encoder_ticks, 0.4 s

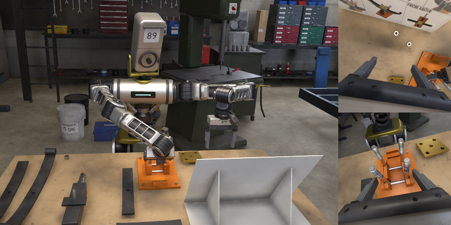R joints 90 -16 -116 34 -33 113 -133, 374 64 88, -77 -5 -64, -6 100 0, 94. L joints 109 60 -96 99 -79 99 -138, 442 310 182, 0 0 -100, 6 -100 0, 94. Torso joints 389. Base. Camera 1590 1 720, -94 8 -33, 7 100 3
3072,1861,734,2432,1671,3329,534,94,3283,2735,959,3169,1144,3171,477,94,389,0,0,2048

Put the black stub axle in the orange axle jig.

3089,1867,744,2445,1678,3335,547,94,3283,2736,959,3170,1144,3171,478,94,389,0,0,2048
